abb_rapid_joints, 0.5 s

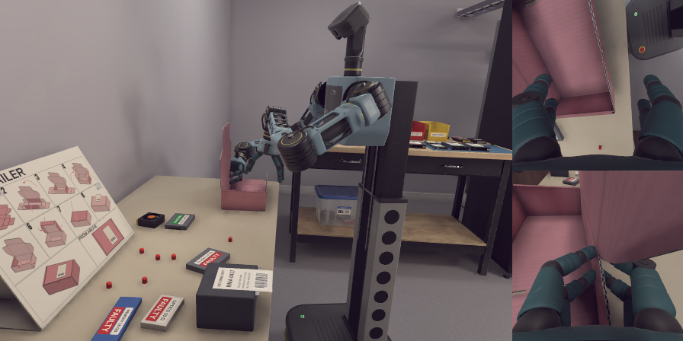R joints 8 46 -26 86 119 -53 -6, 485 -178 51, 32 87 -36, 95 -31 9, 0, tips 18 -7 129, 19 6 128, -19 5 129, -19 -7 128. L joints 57 21 -76 118 55 -102 66, 354 -2 121, 14 -5 -99, -92 37 -14, 112, tips 19 66 131, 19 -66 131, -19 -66 131, -19 66 131. Torso joints 771. Base. Camera 497 1247 464, -9 -96 -25, -100 8 3
T_ROB_R: MoveAbsJ [8.5,46.2,-25.5,86.4,119.1,-52.8,-5.6], vmax, fine, tool0;
T_ROB_R: g_MoveTo 0.0;
T_ROB_R: Set_thumb [18.3,-7.3,128.8];
T_ROB_R: Set_index [18.6,6.0,127.9];
T_ROB_R: Set_middle [-18.6,5.3,128.8];
T_ROB_R: Set_ring [-18.6,-7.4,128.2];
T_ROB_L: MoveAbsJ [57.4,20.6,-75.5,118.3,55.4,-102.2,66.3], vmax, fine, tool0;
T_ROB_L: g_MoveTo 111.7;
T_ROB_L: Set_thumb [18.6,65.8,131.0];
T_ROB_L: Set_index [18.6,-65.9,130.9];
T_ROB_L: Set_middle [-18.6,-65.8,131.1];
T_ROB_L: Set_ring [-18.6,66.0,131.1];
Set_torso [771.0];
Set_base [0.0,0.0,0.0];

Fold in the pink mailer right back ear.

T_ROB_R: MoveAbsJ [8.6,46.4,-26.0,86.7,118.3,-52.2,-5.1], vmax, fine, tool0;
T_ROB_R: Set_thumb [17.8,3.3,124.4];
T_ROB_R: Set_index [19.6,-22.0,107.1];
T_ROB_R: Set_middle [-17.6,-22.7,106.8];
T_ROB_R: Set_ring [-17.6,22.2,105.4];
T_ROB_L: MoveAbsJ [56.9,17.8,-75.8,115.2,56.6,-103.3,72.0], vmax, fine, tool0;
T_ROB_L: g_MoveTo 91.7;
T_ROB_L: Set_thumb [18.6,56.1,132.7];
T_ROB_L: Set_index [18.6,-53.7,132.6];
T_ROB_L: Set_middle [-18.6,-54.2,132.9];
T_ROB_L: Set_ring [-18.6,53.9,132.8];
Set_base [0.0,0.1,0.0];
